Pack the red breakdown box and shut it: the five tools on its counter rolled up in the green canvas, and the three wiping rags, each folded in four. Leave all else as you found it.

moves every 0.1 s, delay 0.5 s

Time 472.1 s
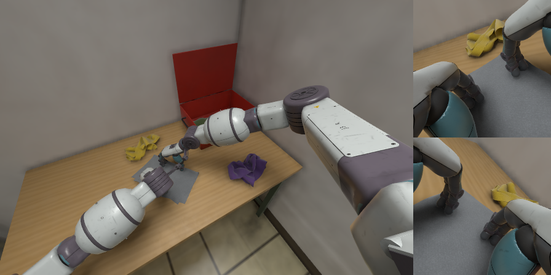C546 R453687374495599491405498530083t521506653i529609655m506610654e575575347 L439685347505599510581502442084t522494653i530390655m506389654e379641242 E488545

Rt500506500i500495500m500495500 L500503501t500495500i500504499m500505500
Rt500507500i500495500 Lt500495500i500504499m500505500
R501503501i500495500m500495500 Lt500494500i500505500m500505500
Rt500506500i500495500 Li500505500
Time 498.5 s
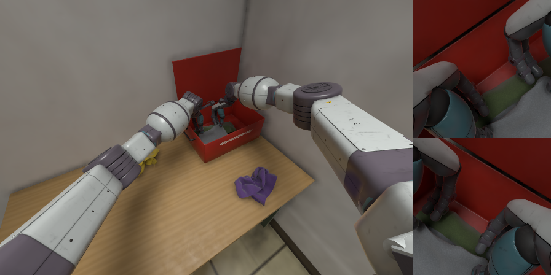C546 R518670445503596471442525578020t521538653i530578654m506579654e579571347 L491669431522596481530475408020t521462653i530421655m506422655e432604315 E488545

R500485498505500504500t500496500i500504500m500504500 L502485498505500503500t500504500i500496500m500496500
R502485499505500503500t500494500i500506500m500506500 L500486499505500503500t500507500i500494500m500494500
R500490500503500502500t500493500i500507500m500507500 L500490500i500494500m500493500
Rm500504500 L500498499
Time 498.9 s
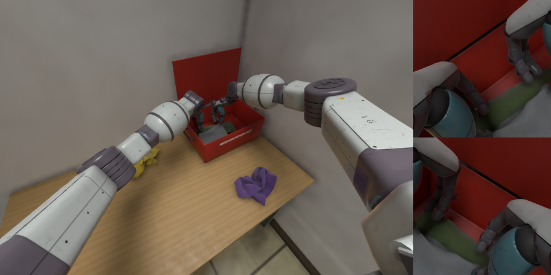C546 R518665446499598479441516579027t521535653i530582654m506582654e586568346 L490665432518598489531484406026t521465653i530418655m506418655e428605314 E488545

R499502499500500501500 L501501499500500500500
L500501500
hold
R501494500 L500494500
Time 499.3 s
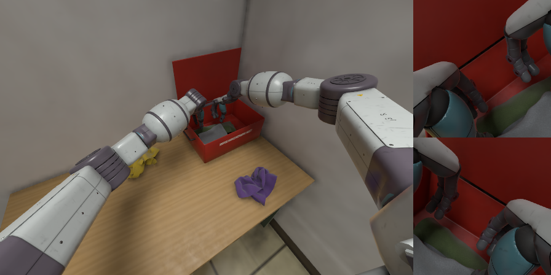C546 R518659446495599487441508580038t521529653i530587654m506588654e594564344 L490658432514599497532493405038t521471653i530412655m506413655e423604314 E488545

R501483498 L501483498
R501468496501500500500m500501500e512477498 L501468496501501501500t501501500i500499500
R500456493e516470496 L500456493
R498451489502499500500t501499500i500501500e518469494 L498450489501501501500t500502500m500499500
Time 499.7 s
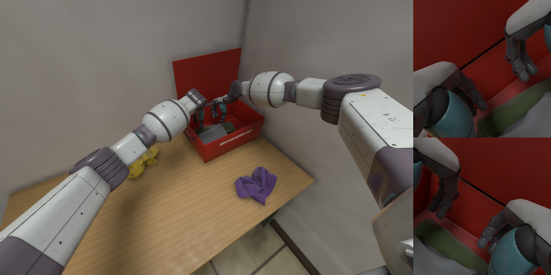C546 R518659446494599487441507580044t521526653i530590654m506590654e596564343 L490658431514599497532493405043t521473653i530410655m506410655e423604314 E488545

R496450485502498501500e520470492 L495450484501501501500
R489460481502497501500t500499500i500501500m500501500 L488462477501502502500i500499500m500499500
R481479476502497500500t500499500 L475482468500503503500t500501500e460500486
R473494473502496499500t500499500i500501500m500501500 L465497463500503503500t500501500i500499500m500499500e453507478
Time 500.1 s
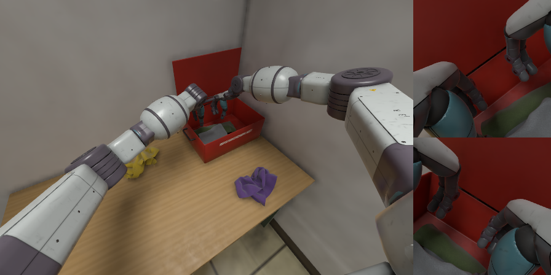C546 R518650445494599488441506580044t521526653i530590654m506591654e598559342 L491649430513599498531495405043t521474653i530410655m506409655e421602314 E488545

R470498474502496499500 L459501462500502502500e451508474
R469496475502496500500t500499500m500501500 L458499463500502501500t500501500i500499500e453506471
R470498474501497500500 L459500462499502501500e455504470
R471499475501497499500t500499500i500501500 L459501462499502502500t500501500m500499500e456503469
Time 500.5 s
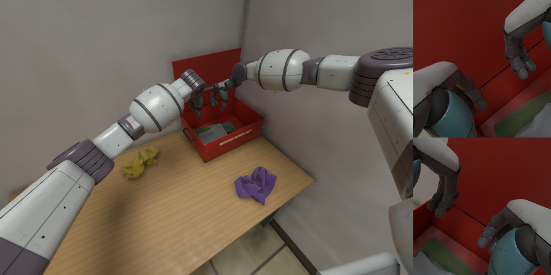C546 R515633439493599492439503579046t521525653i530591655m506591654e605547340 L487632424511599501529498404046t521475653i530409655m506408655e413598315 E488545

R471499476501497499500t500499500 L459501463499502502500e458501468
R471502475501496500500t500499500m500501500 L457502465499502502500t500501500i500499500e458500465
R470502475501496500500t500499500 L457504465499503501500e460499463
R470503475501496500500t500499500i500501500 L458506464499503501500t500501500m500499500e460498461
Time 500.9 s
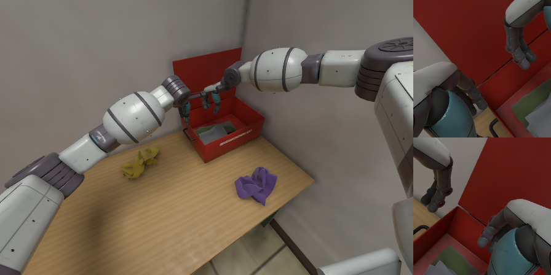C546 R504632428495600495435501576048t521524653i530592655m506592655e606542339 L472631408507600502526500404048t521476653i530408655m506408655e395600304 E488545

R470506475501496500500 L458508464499502501500e462497459
R471511475502496500500t500499500m500501500 L458513465499502502500t500501500i500499500e464497457
R472514476502496500500 L459516467e466496455
R473517477501497500500t500499500i500501500 L460520467500502501500t500501500m500499500
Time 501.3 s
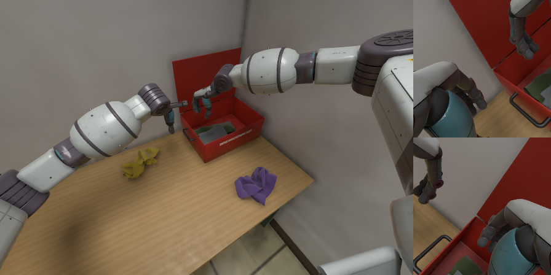C546 R492632419496600496431500573050t521523653i530593655m506593655e603540341 L455631394505600502524501403049t521477653i530407655m506407655e377601291 E488545

R472520477501497500500 L461522468500502501500
R473521478501496500500t500499500m500501500 L461524469500502501500t500501500i500499500
R473522478501496500500e482513507 L461524470500502501500
R474523478501496500500t500499500i500501500e481514507 L461526470500502501500t501501500m500499500
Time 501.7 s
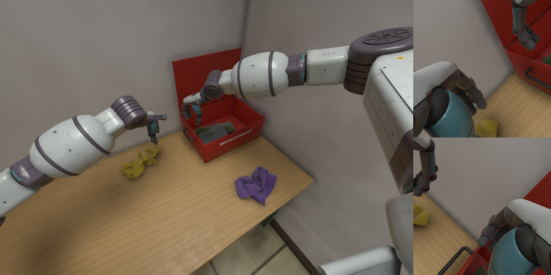C546 R480635409497600499428498569051t521522653i530594655m506594655e598539343 L438635380502600502520502402051t521478653i530406655m506406655e362600275 E488545

R474524478502497500500e481517506 L462527470500502501500
R476523481501497500500 L466526473
R481519485501497500500 L472520479500501500500
R488513490 L482514486500501500500
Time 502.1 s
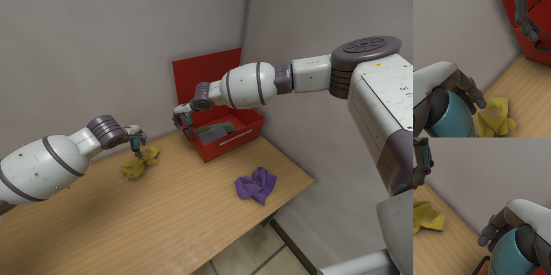C546 R469642400497600500424498565053t521522653i530595655m505595655e592544345 L422644368501600503518503402052t521478653i530405655m505405655e350599257 E488545

hold
R499501499 L499502499
hold
R500501500
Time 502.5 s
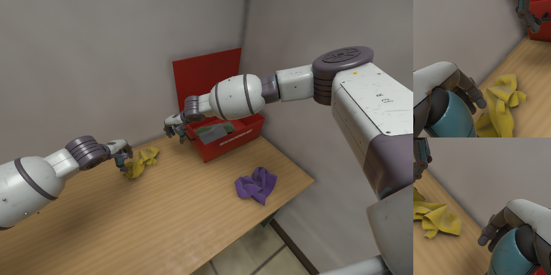C546 R459651392497600501422497562054t521521653i530595655m505595655e585550348 L408654356500600503515503401054t522479653i530405655m505404655e341594239 E488545

hold
hold
R499500500
R499500500
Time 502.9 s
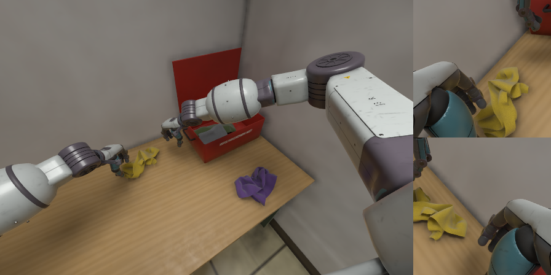C546 R457654390497600502421497561054t521521653i530595655m505595655e582553348 L404656354500600503514504401054t522479653i530405655m505404655e339592233 E488545

hold
hold
R495504501502499502500i500499500m500499500
R490508501504497505500t500502500i500498500m500498500
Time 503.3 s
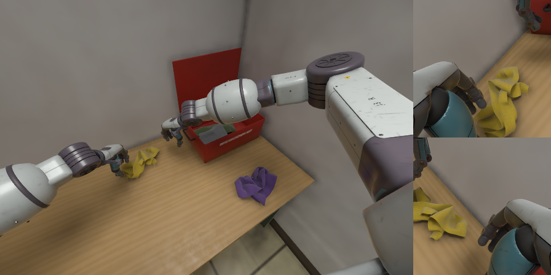C546 R457654390497600502421497561054t521521653i530595655m505595655e582553348 L405656354500600503514503401054t522479653i530405655m505404655e339592233 E488545

R484515502505495507500t501503500m500499500 L499500500
R479518504506494509500t501508499i500496499m500498499
R475521505506494510500t500501500i499500500m500499500
R475522505506495510500t500504500i500497500m500498500
R474521506506495510500t500498500i500500501m500499500
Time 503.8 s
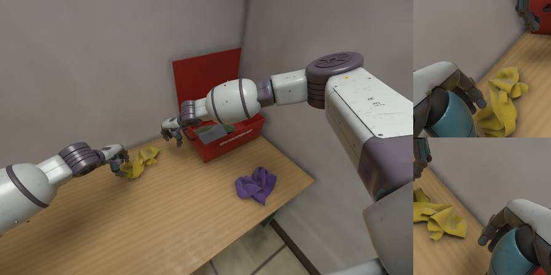C546 R456654390496600503421495561054t521521653i530595655m505595655e582554348 L404656354500600503514503401054t522479653i530405655m505404655e339592234 E488545

R474521507506495509500t500502500i500499500
R474521507505495508500t500498500m500499500
R475520508504495507500
R477517507503496506500
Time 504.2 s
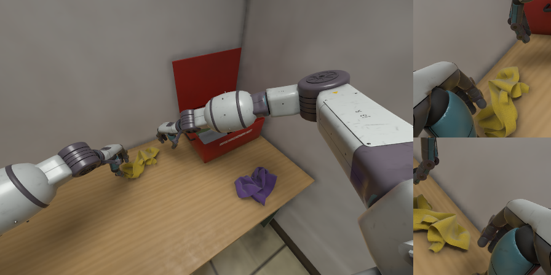C546 R448661392485598509418483554046t522526653i530592654m506593654e580566348 L404656354500600503514503401054t522479653i530405655m505404655e339592233 E488545

R483513506503497504500
R490507503
hold
R500500500500500501500
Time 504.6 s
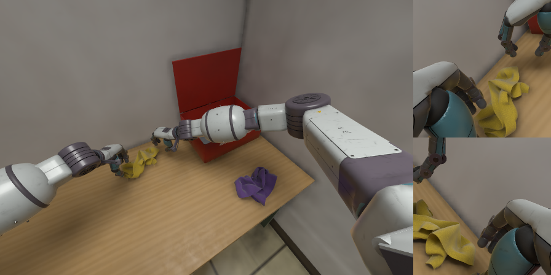C546 R437669395473595515417469547045t522526653i530591654m506592654e575581345 L404656354499600503514503401054t522479653i530405655m505404655e339592233 E488545

hold
hold
hold
R498506500500499500500 L500500500
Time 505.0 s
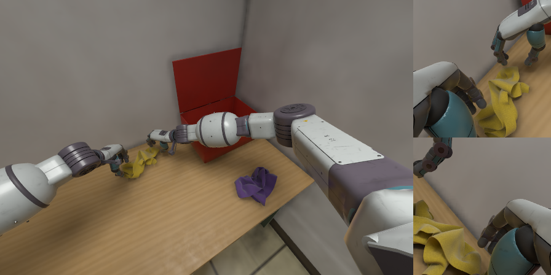C546 R430674397467593516417463542046t522525653i530591654m506591654e569588344 L404656354500600503514503401054t522479653i530405655m505404655e339592233 E488545

R496512501501497500500
R495517501
R495516503500498500500
R496516502
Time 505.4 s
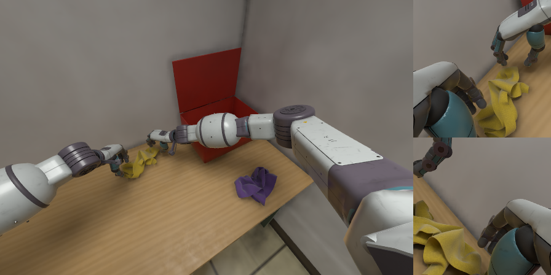C546 R430674397466593516417463542046t522525653i530591654m506591654e569588344 L404656354500600503514503401054t522479653i530405655m505404655e339592233 E488545

R497514502
R499511500
hold
hold
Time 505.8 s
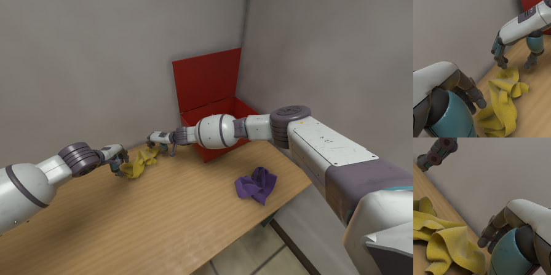C546 R428678398466593516416462539046t522525653i530591654m506591654e566589344 L404656354500600503514503401054t522479653i530405655m505404655e339592233 E488545

hold
hold
hold
R500501501
